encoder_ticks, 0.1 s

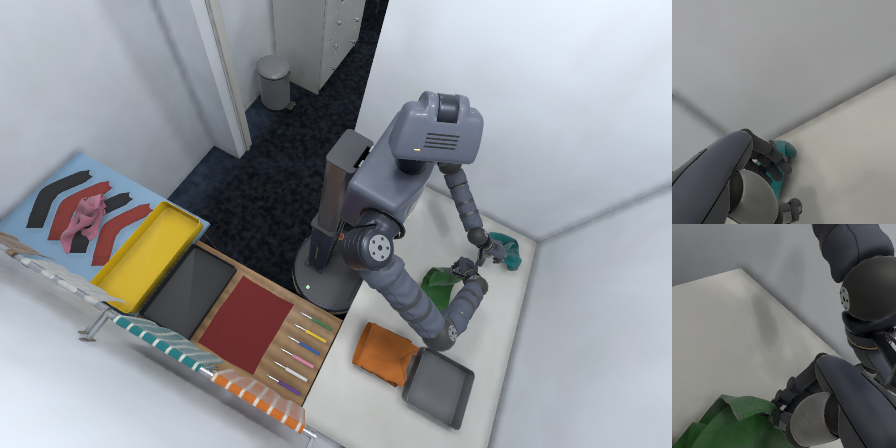R joints 64 11 -106 73 99 -34 -47, 444 86 907, 0 1 -100, -13 99 1, 0, tips 17 38 124, 22 52 126, 4 48 125, -13 47 122, -27 49 109. L joints 21 31 -50 86 -15 -59 79, 574 232 887, 24 8 -97, -92 -31 -26, 28, tips 15 -25 125, 21 -69 125, 4 -68 125, -12 -68 122, -27 -71 109. Torso joints 890. Base. Camera 48 -497 2085, -10 38 -92, 85 51 12
2776,2177,847,2883,3173,1664,1509,0,17,38,124,22,52,126,4,48,125,-13,47,122,-27,49,109,2289,2400,1474,3031,1874,1382,2943,28,15,-25,125,21,-69,125,4,-68,125,-12,-68,122,-27,-71,109,890,0,0,2048

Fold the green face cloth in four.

2774,2173,848,2878,3172,1666,1509,0,21,81,97,18,23,111,5,36,118,-13,47,122,-27,49,109,2289,2400,1474,3031,1874,1383,2943,28,15,-25,124,21,-68,125,4,-68,125,-13,-68,122,-28,-70,109,890,0,0,2048
